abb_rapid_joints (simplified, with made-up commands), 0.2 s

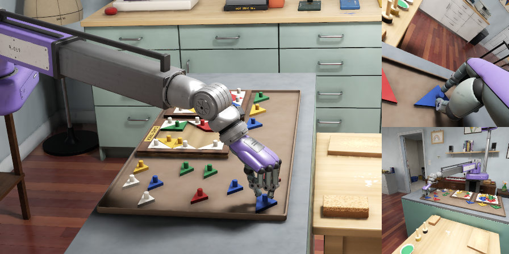R joints 38 84 314 4 -47 -6, 773 -536 35, 0 0 -100, 83 -55 0, 1, tips 15 33 122, 16 62 122, 7 36 86, -9 31 78, -18 32 71. Torso joints 701. Base. Camera 631 -1771 688, -1 93 -37, 100 -2 -6
MoveAbsJ [38.2,83.9,313.9,4.0,-47.1,-6.3], v10, fine, tool0;
g_MoveTo 0.7;
Set_thumb [15.2,33.3,122.2];
Set_index [16.0,61.9,122.1];
Set_middle [6.6,36.1,86.4];
Set_ring [-8.8,31.4,78.4];
Set_little [-18.4,32.0,70.6];
Set_torso [701.4];
Set_base [0.0,0.0,0.0];

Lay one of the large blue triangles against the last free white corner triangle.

MoveAbsJ [38.1,83.5,313.7,4.0,-46.7,-6.3], v30, fine, tool0;
g_MoveTo 0.0;
Set_thumb [15.2,37.7,122.2];
Set_index [16.4,62.1,122.6];
Set_middle [6.6,36.1,86.6];
Set_ring [-9.1,31.3,77.4];
Set_little [-18.0,32.3,70.6];
Set_base [0.1,0.1,0.0];
